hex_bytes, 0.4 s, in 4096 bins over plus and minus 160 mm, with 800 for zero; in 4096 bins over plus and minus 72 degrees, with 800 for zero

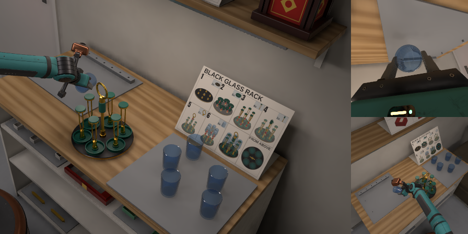R -302 957 1340, 17 75 64, -97 0 26, 61. Base. Camera 1064, 7 63 77, 99 -11 0

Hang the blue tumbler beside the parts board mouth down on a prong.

7696E341F7D5AA17A58A0800800800
